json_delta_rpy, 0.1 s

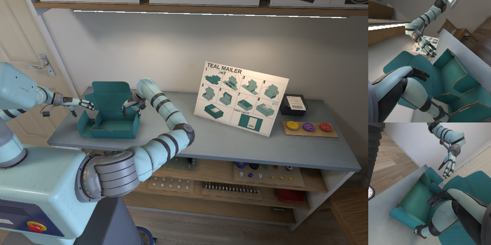R 508 -90 115, 0 0 -100, 6 100 0, 56, tips 13 5 104, 18 74 105, 3 75 106. L 494 155 125, 22 -21 -95, -34 90 -28, 81, tips 13 11 103, 18 -89 104, 3 -90 105. Base. Camera -208 -455 820, 70 10 -71, 13 -99 -1

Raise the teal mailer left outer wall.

{"right": {"position": {"x": 1.1, "y": 13.2, "z": 0.5}, "rotation": {"roll": -0.1, "pitch": 0.1, "yaw": -4.0}, "grip": 0.69}, "left": {"position": {"x": -0.9, "y": 2.8, "z": 0.9}, "rotation": {"roll": -1.6, "pitch": 0.2, "yaw": 0.9}}}
